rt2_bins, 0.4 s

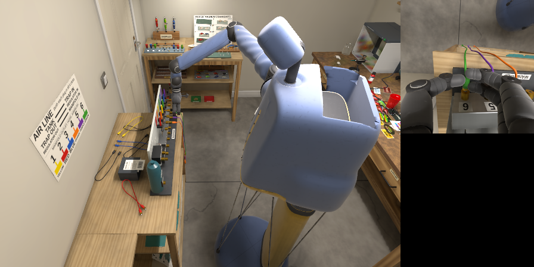R 717 -477 918, 1 10 -99, -33 94 9, 1, tips 0 -15 159, 15 5 159, -15 12 161. Base. Camera 143 859 2076, 21 -70 -69, -96 -28 0

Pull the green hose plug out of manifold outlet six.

0 132 129 128 135 130 128 255 128 128 128 128 128 128 128 127 128 128 128 128
